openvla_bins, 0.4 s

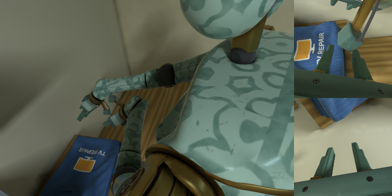R -316 91 899, -61 67 43, -29 32 -90, 36. L -177 109 849, -67 36 64, 49 -43 76, 36. Base. Camera 1042, -12 -76 -64

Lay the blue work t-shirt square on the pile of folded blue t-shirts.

128 128 128 128 128 128 83 128 128 128 128 128 128 84 94 107 128
